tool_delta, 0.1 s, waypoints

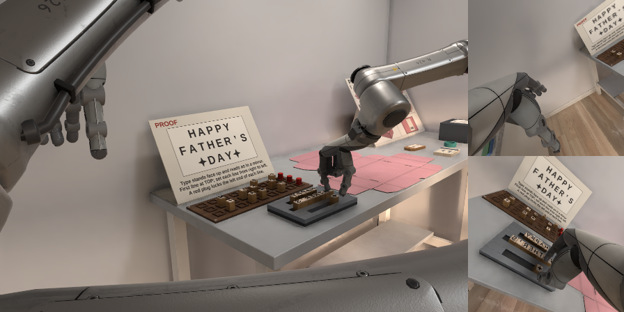R 228 310 841, -1 100 2, -57 -2 82, 15, tips 15 30 134, 16 75 135, 7 47 77, -10 44 70. L -184 84 433, 0 100 0, 68 0 -73, 104, tips 9 10 133, 25 -112 135, 6 -113 135, -11 -113 131. Base. Camera 364, -1 25 97, 100 5 0

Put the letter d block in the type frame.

R509562490502500500489t501511498i502489498m500500500r500500499 L500500500500500500500 B500500500
